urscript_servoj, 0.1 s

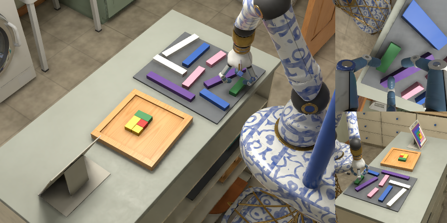R joints -26 25 -51 134 35 35 -54, 366 -108 51, 1 0 -100, 100 4 1, 48, tips 0 -32 133, 28 16 132, -27 16 133. Torso joints 533. Base. Camera -225 1037 1315, 41 -51 -75, -79 -62 -1
servoj([-0.4490, 0.4285, -0.8893, 2.3331, 0.6040, 0.6117, -0.9426])
rq_move(169)
set_thumb([0.000, -0.032, 0.133])
set_index([0.028, 0.016, 0.132])
set_middle([-0.027, 0.016, 0.133])
set_torso([0.533])
set_base([0.000, 0.000, 0.0000])

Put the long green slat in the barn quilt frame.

servoj([-0.4068, 0.4535, -0.8445, 2.3470, 0.6521, 0.5681, -0.9799])
rq_move(170)
set_middle([-0.027, 0.016, 0.132])
